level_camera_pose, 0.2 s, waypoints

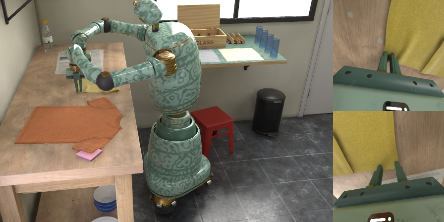R -487 832 1929, 0 100 0, -99 0 -17, 33. L -464 842 1717, 0 100 0, 99 0 17, 9. Base. Camera 1737, 1 49 87, 100 -1 0
R378708732500600500401500483033 L384710679500600500599500517009 B500500500

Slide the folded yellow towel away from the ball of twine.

L384711679501600499599499517008
